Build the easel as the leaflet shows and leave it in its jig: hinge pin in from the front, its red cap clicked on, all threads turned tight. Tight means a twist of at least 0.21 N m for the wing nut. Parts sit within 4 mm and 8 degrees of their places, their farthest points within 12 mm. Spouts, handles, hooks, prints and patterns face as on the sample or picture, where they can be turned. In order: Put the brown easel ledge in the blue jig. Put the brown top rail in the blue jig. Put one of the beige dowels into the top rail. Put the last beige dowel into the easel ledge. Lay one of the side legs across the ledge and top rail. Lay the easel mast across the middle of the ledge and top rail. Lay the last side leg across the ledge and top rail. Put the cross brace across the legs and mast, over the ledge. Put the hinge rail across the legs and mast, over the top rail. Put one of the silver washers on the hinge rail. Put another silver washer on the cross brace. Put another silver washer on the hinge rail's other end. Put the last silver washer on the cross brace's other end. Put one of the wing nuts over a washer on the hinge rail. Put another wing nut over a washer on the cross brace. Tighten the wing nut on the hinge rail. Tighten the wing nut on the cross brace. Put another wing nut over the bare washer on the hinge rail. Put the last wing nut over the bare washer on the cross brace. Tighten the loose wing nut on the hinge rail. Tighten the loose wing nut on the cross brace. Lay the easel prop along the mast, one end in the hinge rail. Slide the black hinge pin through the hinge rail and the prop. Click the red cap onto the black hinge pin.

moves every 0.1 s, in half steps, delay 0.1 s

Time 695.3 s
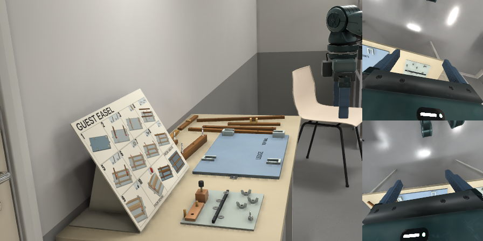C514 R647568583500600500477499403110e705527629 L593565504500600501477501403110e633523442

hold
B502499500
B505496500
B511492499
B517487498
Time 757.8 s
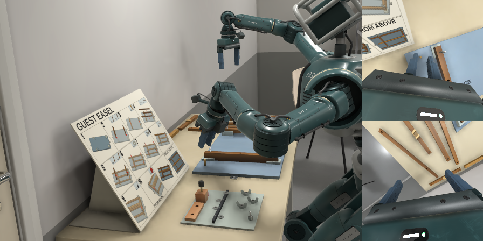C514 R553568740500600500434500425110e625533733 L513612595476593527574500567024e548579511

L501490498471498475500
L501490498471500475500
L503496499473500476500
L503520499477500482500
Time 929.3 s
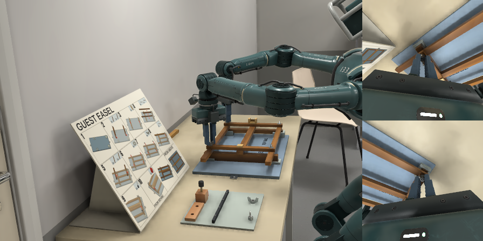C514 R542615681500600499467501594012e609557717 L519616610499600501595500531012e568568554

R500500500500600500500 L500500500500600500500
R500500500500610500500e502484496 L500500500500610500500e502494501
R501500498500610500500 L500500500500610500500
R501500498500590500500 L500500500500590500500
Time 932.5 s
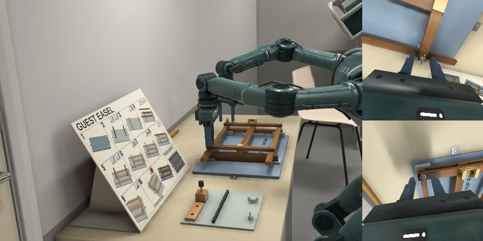C514 R542615681500600499600500507040e609551715 L519616610499600500505500400039e568568554

R500500500500386500500 L500500500500388500500
R500502500500388500500 L500500500501388498500
R500500500500388500500 L500500500501386498500
R500500500500388500500 L500500500500386500500e500494500
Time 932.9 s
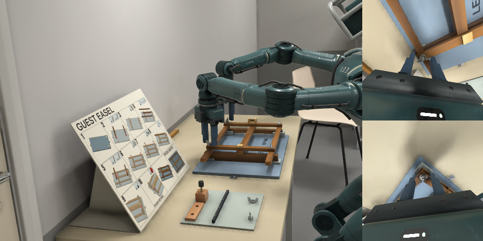C514 R542615681500600499570501572040e609554716 L519616610500600501571501429039e568568554

R500500500500388500500 L500500500500388500500
R500500500500388500500 L500500500500388500500
R500500500500388500500 L500500500501388498500
R500502500500398500500 L500500500500398500500
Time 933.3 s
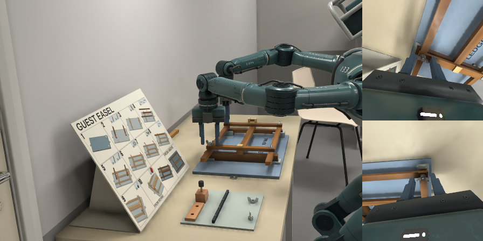C514 R542615681500600499485501599040e609556717 L519616610500600501599500514039e568567554

R500500500500414500461 L500500500500414500461
R500500500500444500500 L500500500500444500500
R500500500500476500500 L500500500500476500500
R500500500500514500500 L500500500500514500500
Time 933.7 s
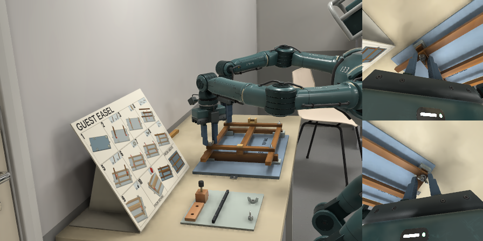C514 R542615681500600499453501588019e609557717 L519616610499600501589500546018e568567554

R500500500500546500500 L500500500500546500500
R501500498500578500500 L500500500500578500500
R501500498500602500500e502488496 L500500500500602500500
R501500498500612500500 L500500500500612500500
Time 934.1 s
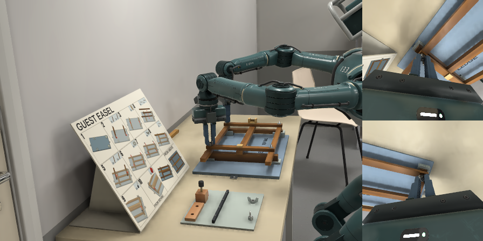C514 R542615681500600499502501600012e609556717 L519617610500600501600500496011e568568554

R501500498498610499500 L500500500500610500500
R501500498498592499500 L498500499500590500500
R499500497498568499500 L498500499500566500500
R499500497500540500500 L498500499499536502500
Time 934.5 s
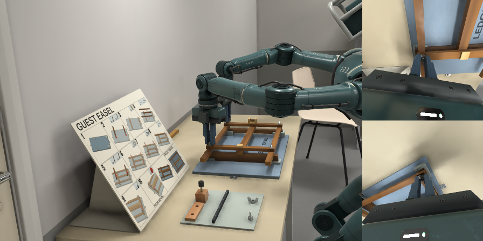C514 R543615681500600499565500576012e609554716 L519617610500600500574500433011e568568554

hold
L498500499500504500500
hold
hold
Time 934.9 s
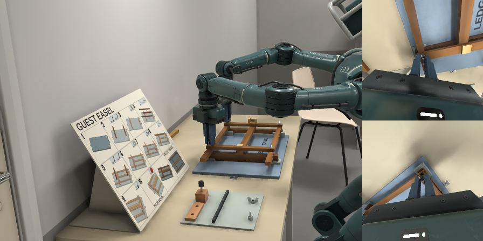C514 R543615681500600500567500574012e609554716 L519617610500600500572500431011e568568554

R499500497497510501500 L498500499502522501500e502494496
R499500497497516501500 L498500499502546501500
R499500497497524501500 L498500499499574502500
R499500497498530499500e502490496 L498500499499596502500
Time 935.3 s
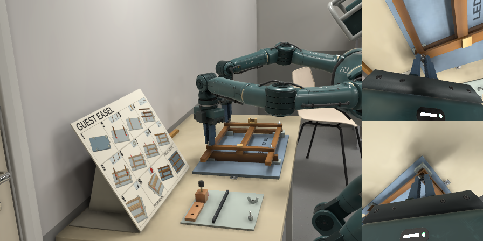C514 R543615681500600499575500566012e609554716 L519617610500600500540500408011e568567554

R499500497498532499500 L498500499499606502500
R499500497499532502500 L498500499502610501500
R499500497499534502500 L498500499502612501500
R499500497497534501500 L498500499502606501500
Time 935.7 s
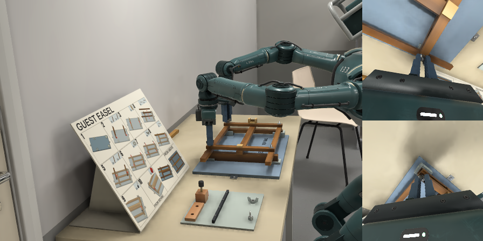C514 R543615681500600500586500552012e609552715 L519617610500600500474500403012e568568554

R499500497498528499500 L498500499499588502500
R499500497500522500500 L498500499499566502500
L498500499499542502500
hold
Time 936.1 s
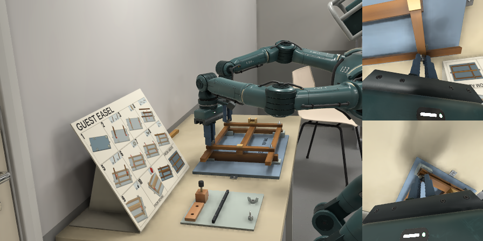C514 R543615681500600500592500540012e609552715 L519617610500600500434500425012e568568554

hold
hold
R497500497497506501512 L498500499502506501512
hold
L500500500
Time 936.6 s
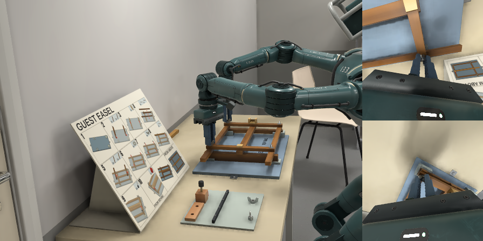C514 R543615681500600499592500539018e609552715 L519616610500600501433500426020e568568554

hold
R500500500500500500500
hold
hold
hold
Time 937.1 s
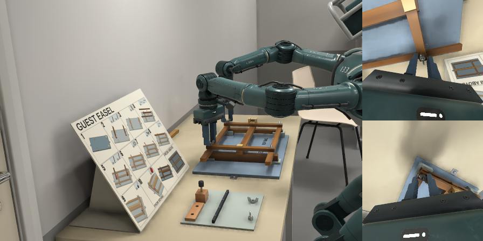C514 R542616681500600499592500538024e609552715 L519616610500600501431500427024e568568554

hold
L500502500
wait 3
R500488500 L500488500
R501472503 L501472498
R502450505 L503448488500494500500
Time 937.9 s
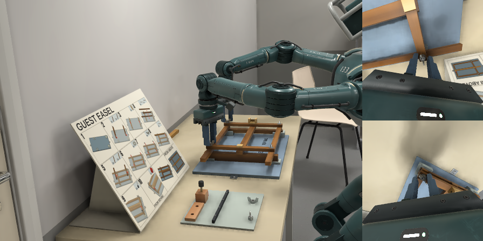C514 R542614681500600499592500538024e609551715 L519615610500600501432500427024e568567554

R510436513 L508438471500482500518
R528436533 L516460440500460500500
R546446558 L524488410500442500500
R555456572 L528504395498432499500
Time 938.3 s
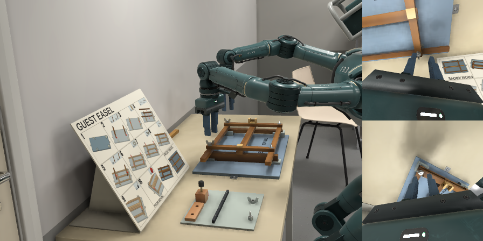C514 R547601686500600499592501538024e615544722 L522606601499600501448500414040e572564543

R556460575 L528506395498432499500e546502413
R558462575 L528508395500432500500e551502417
R560462574 L528508395501430498500
R560460574 L528508395501430498500
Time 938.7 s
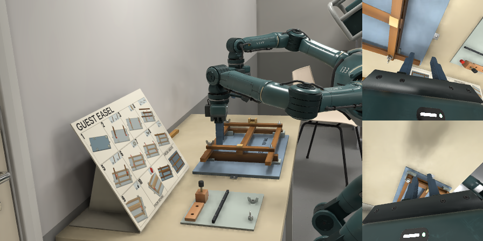C514 R559593702499600499592501538024e629540736 L528607578499600500497500400042e583565525

R558462575503500499500 L528508395498432499500
R558462575 L528508395498432499500
R557466573e563494536 L528508395501430498500
R548484563e554500531 L528508395500430500500
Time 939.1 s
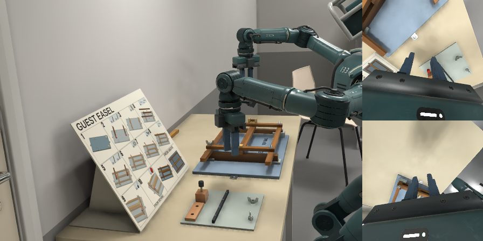C514 R573583721499600500592501538024e643539745 L535609552500600500553501415042e597568512

R537508547 L528508395498432499500
R522524526 L526508394498432499500
R507524509 L525512398500434500500
R500516500 L521534422500450500500
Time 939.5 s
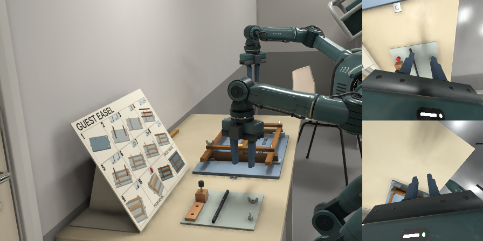C514 R578587727500600500592500539024e649542749 L541611530500600500587500451042e610570504

L512554449500466500500
L506552474
L503538493500496500500
L500520500
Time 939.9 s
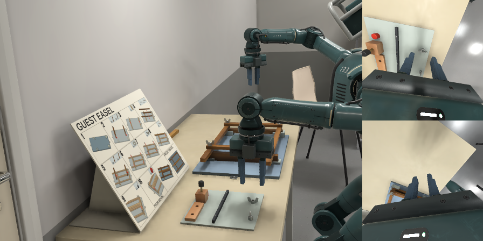C514 R578587727500600500592500538024e649542750 L543620523500600500594500465042e615571502

hold
hold
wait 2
L500508500
L500518500
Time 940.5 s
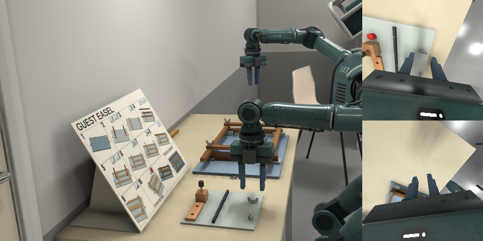C514 R578587727500600500592500538024e649542749 L543622523500600500594500465042e615571502

L500528500
L500534500
L500530500
L500522500
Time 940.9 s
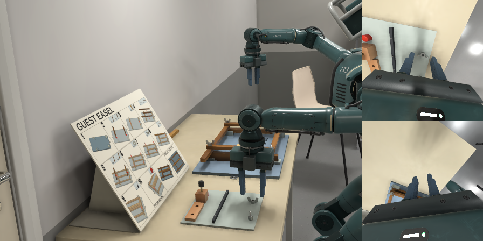C514 R578587727500600500592500538024e649542749 L543629523500600500594500465042e615571502

L500512500
L500504500
hold
L500500500500500500460
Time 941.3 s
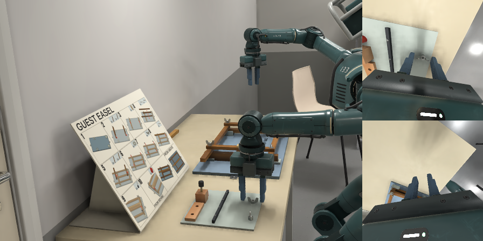C514 R578587727500600500592500538024e649542749 L543630523500600500594500465042e615571502

L500500500500500500460
L500500500500500500462
hold
hold
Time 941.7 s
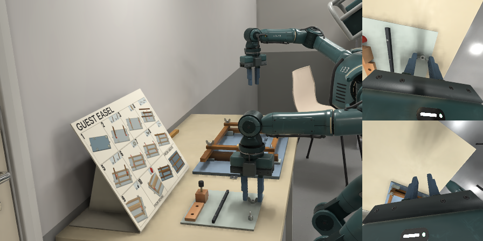C514 R578587727500600500592500538024e649542749 L543630523500600500594500465029e615571502

hold
L500488500
L500472500
L500448500
L502430505
